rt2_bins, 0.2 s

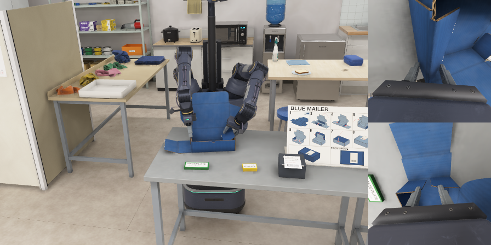R 597 -128 85, 1 11 -99, -100 -5 -1, 46. L 540 95 54, -45 -40 -80, 5 -90 43, 52. Base. Camera 2391 1 912, -92 -8 -39, -7 100 -5

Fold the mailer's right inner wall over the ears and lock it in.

0 128 128 128 128 128 128 143 127 128 123 169 131 128 157 128 128 128
